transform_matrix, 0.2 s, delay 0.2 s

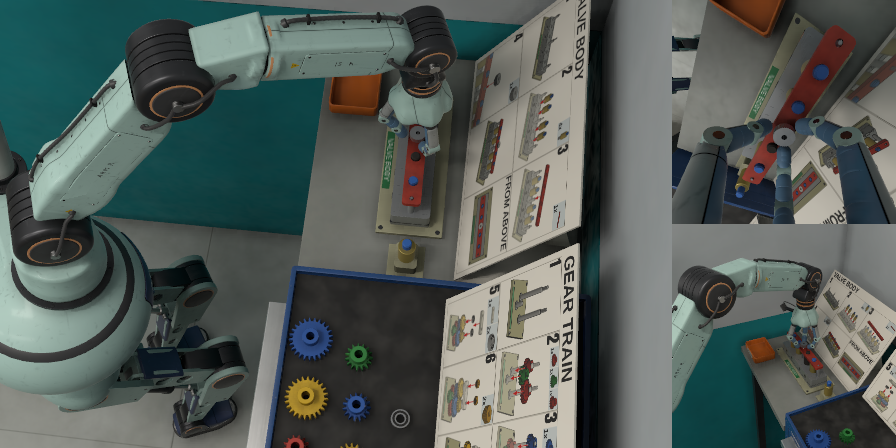R 544 -82 110, 0 0 -100, 85 -52 0, 31, tips 0 -24 146, 21 11 146, -20 12 146. Base. Camera 170 -748 1458, 13 39 -91, 92 -40 -4
matrix: 0.522 0.853 0.001 0.544 0.853 -0.522 0.002 -0.082 0.002 0.000 -1.000 0.110; gripper: 0.031; thumb: 0.000 -0.024 0.146; index: 0.021 0.011 0.146; middle: -0.020 0.012 0.146
base: 0.000 0.000 0.000

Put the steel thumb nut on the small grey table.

matrix: 0.518 0.855 0.001 0.544 0.855 -0.518 0.002 -0.081 0.002 0.000 -1.000 0.111; gripper: 0.020; thumb: 0.000 -0.017 0.146; index: 0.014 0.008 0.146; middle: -0.016 0.009 0.146
